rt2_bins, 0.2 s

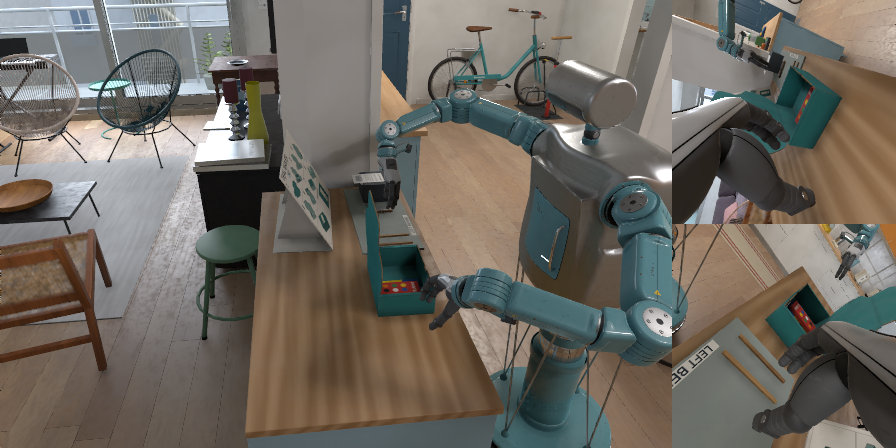R 509 -324 979, 14 1 -99, -3 100 1, 62, tips 15 8 125, 21 85 125, 4 86 126. L 527 268 1005, 43 -20 -88, 9 98 -18, 62, tips 15 -8 124, 21 -85 125, 4 -86 125. Base. Camera 809 1114 1737, -7 -86 -50, -100 10 -2

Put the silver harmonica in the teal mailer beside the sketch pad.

0 130 81 126 128 128 128 89 128 128 128 128 128 128 128 128 128 128 128 128 128 128 128 89 128 128 128 128 128 128 128 128 128 128 128 128
